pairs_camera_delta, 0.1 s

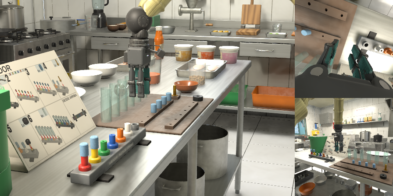R -26 -26 1632, 1 97 24, -33 23 -91, 41. Base. Camera 1388, -1 -97 -24

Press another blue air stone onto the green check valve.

position x=+16 y=-12 z=+49 rotation rx=+0.3 ry=+0.1 rz=-0.4 | base forward=+0 left=+0 turn_left=+0.0
